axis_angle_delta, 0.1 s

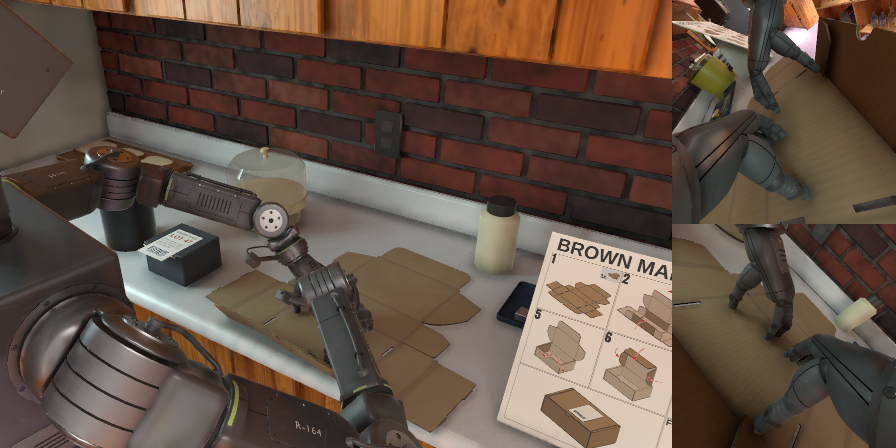R 526 -55 926, -2 7 -100, 96 28 0, 81, tips 13 -9 104, 17 87 105, 4 90 106, -10 90 102, -24 87 87. L 567 46 914, 1 -1 -100, -26 97 -1, 68, tips 12 1 105, 17 -79 106, 3 -81 105, -10 -81 102, -23 -81 89. Base. Camera -91 -613 1589, 65 60 -46, 68 -74 0

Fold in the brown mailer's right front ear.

right position: 2.5 -1.7 1.5; rotation: 0.64 -0.77 0.07 3.9; thumb: 0.3 -0.3 -0.1; index: 0.0 0.1 0.0; middle: 0.0 0.0 0.0; little: 0.0 0.1 -0.1
left position: -0.1 0.2 -1.3; rotation: 0.62 0.74 -0.24 0.5; gripper: 5.4; thumb: 0.1 -1.5 0.1; index: 0.0 0.8 0.1; middle: 0.1 0.5 0.1; ring: 0.0 0.0 0.0; little: 0.0 0.0 0.0
base: 0.0 0.0 0.0
